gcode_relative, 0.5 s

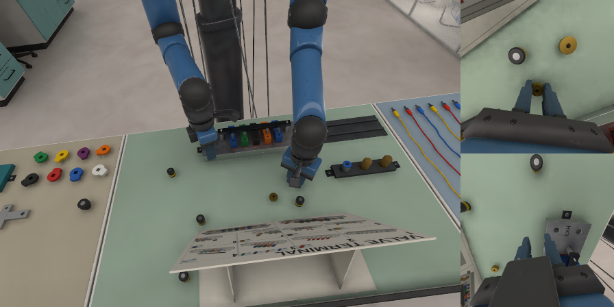R 359 -216 87, 0 0 -100, -100 0 0, 30. L 522 4 16, 0 0 -100, -82 -57 0, 24. Base. Camera 807 -270 659, -58 16 -80, 35 93 -7

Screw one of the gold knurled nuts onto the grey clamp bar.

T2 G91 G1 X-12.1 Y4.2 Z25.6 A0.0 B0.0 C1.2 S12.4
